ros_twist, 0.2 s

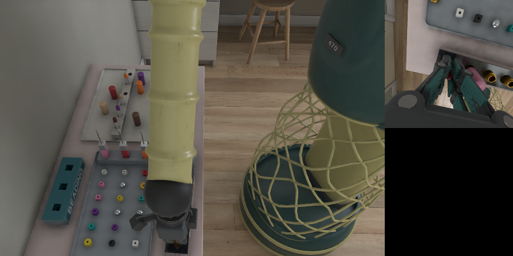R 674 209 79, -1 -1 -100, -41 -91 1, 7. Camera 716 446 796, -20 -57 -79, -94 34 0

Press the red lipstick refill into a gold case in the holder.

twist: {linear: {x: 0.002, y: 0.001, z: -0.022}, angular: {x: 0.00, y: 0.00, z: 0.00}}
gripper: {position: 0.000}
